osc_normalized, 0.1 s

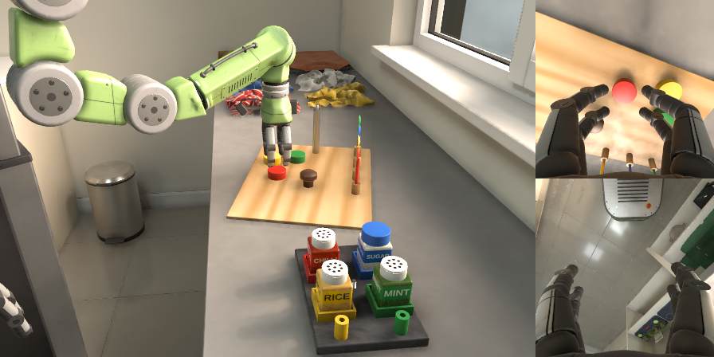R 383 -68 137, 0 0 -100, 0 100 0, 126, tips 18 -74 147, 18 74 147, -18 74 147, -18 -74 147. L 116 624 64, -1 0 -100, -84 54 0, 46, tips 18 31 147, 18 -31 147, -18 -31 146, -18 31 147. Base. Camera 869 -15 508, -69 56 -46, 64 77 -2

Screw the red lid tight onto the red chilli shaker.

[0.000, 0.000, 0.000, 0.000, 0.000, 0.000, -1.00, 0.000, 0.000, 0.000, 0.000, 0.000, 0.000, 0.000, 0.000, 0.000, 0.000, 0.000, 0.000, 0.001, 0.003, -0.062, 0.000, 0.000, 0.000, 0.30, 0.000, -0.010, 0.005, 0.000, 0.010, 0.000, 0.000, 0.007, 0.000, 0.000, -0.010, 0.000, 0.000, 0.000, 0.000]
